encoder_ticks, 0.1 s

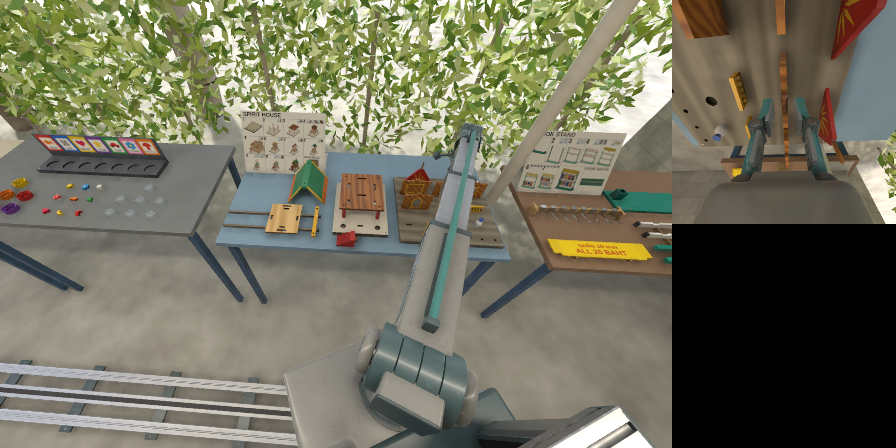R joints 46 85 215 219 0 -85 -111, 674 -636 113, 0 0 -100, 91 -41 0, 26. Torso joints 707. Base. Camera 25 144 909, 58 -21 -79, -34 -94 0
2566,3016,215,219,2047,1081,780,26,707,0,0,2048

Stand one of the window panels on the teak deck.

2566,3000,217,220,2047,1098,779,26,707,0,0,2048
